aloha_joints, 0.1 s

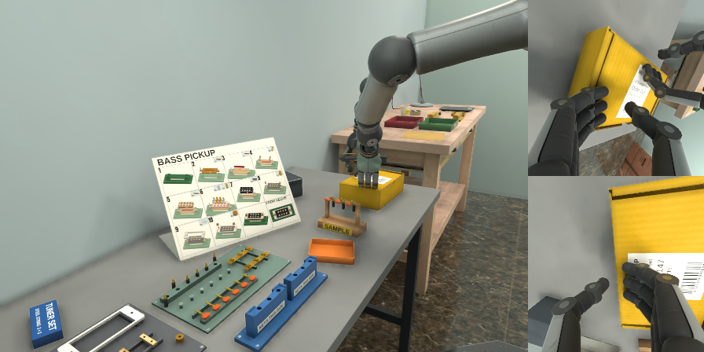R joints 88 5 -126 63 -53 6 -23, 634 -70 93, 13 -1 -99, -99 6 -13, 19, tips 0 -19 145, 23 18 146, 0 18 146, -23 17 146. L joints 77 33 -115 93 -22 -2 -109, 545 16 100, 18 -58 -79, 23 -76 61, 25, tips 0 22 145, 23 -20 146, 0 -20 146, -23 -21 147. Torso joints 863. Base. Camera 112 1217 516, 57 -76 -31, -81 -59 -4
[1.349, 0.577, -2.011, 1.624, -0.387, -0.027, -1.898, 0.20, 0.000, 0.022, 0.145, 0.023, -0.020, 0.146, 0.000, -0.020, 0.146, -0.023, -0.021, 0.147, 1.530, 0.086, -2.198, 1.099, -0.928, 0.109, -0.405, 0.15, 0.000, -0.019, 0.145, 0.023, 0.018, 0.146, 0.000, 0.018, 0.146, -0.023, 0.017, 0.146, 0.863, 0.000, 0.000, 0.000]

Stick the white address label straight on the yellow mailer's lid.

[1.343, 0.573, -2.012, 1.615, -0.383, -0.026, -1.900, 0.21, 0.000, 0.022, 0.145, 0.023, -0.020, 0.147, 0.000, -0.021, 0.147, -0.023, -0.021, 0.146, 1.525, 0.095, -2.196, 1.132, -0.922, 0.077, -0.388, 0.16, 0.000, -0.019, 0.145, 0.023, 0.018, 0.147, 0.000, 0.018, 0.148, -0.023, 0.019, 0.147, 0.863, 0.000, 0.000, 0.000]
